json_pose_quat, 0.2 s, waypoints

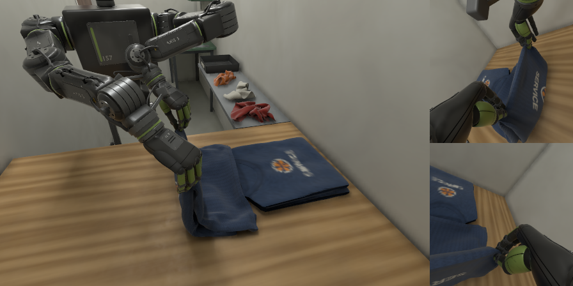R 694 49 182, 5 5 -100, 74 66 7, 0, tips 19 42 123, 23 57 127, 8 49 127, -12 47 121, -28 50 109. L 470 93 182, 6 5 -100, -80 -59 -7, 0, tips 14 -47 124, 16 -62 127, 4 -59 126, -12 -48 120, -28 -53 109. Base. Camera 1009 -45 547, -70 36 -62, 44 90 2
{"right": {"position": [0.694, 0.049, 0.182], "rotation": [0.012, 0.408, 0.912, 0.032], "gripper": 0.000, "thumb": [0.019, 0.042, 0.123], "index": [0.023, 0.057, 0.127], "middle": [0.008, 0.049, 0.127], "ring": [-0.012, 0.047, 0.121], "little": [-0.028, 0.050, 0.109]}, "left": {"position": [0.470, 0.093, 0.182], "rotation": [0.034, -0.893, 0.449, -0.015], "gripper": 0.000, "thumb": [0.014, -0.047, 0.124], "index": [0.016, -0.062, 0.127], "middle": [0.004, -0.059, 0.126], "ring": [-0.012, -0.048, 0.120], "little": [-0.028, -0.053, 0.109]}, "base": [0.000, 0.000, 0.000]}

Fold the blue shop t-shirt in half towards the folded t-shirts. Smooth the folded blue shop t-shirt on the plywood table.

{"right": {"position": [0.691, 0.037, 0.175], "rotation": [0.012, 0.412, 0.910, 0.035], "thumb": [0.019, 0.073, 0.107], "index": [0.019, 0.034, 0.117], "middle": [0.005, 0.037, 0.120], "ring": [-0.012, 0.048, 0.121], "little": [-0.028, 0.049, 0.109]}, "left": {"position": [0.467, 0.081, 0.175], "rotation": [0.038, -0.890, 0.453, -0.015], "thumb": [0.020, -0.080, 0.106], "index": [0.019, -0.037, 0.117], "middle": [0.005, -0.047, 0.121]}, "base": [0.000, 0.000, -0.001]}
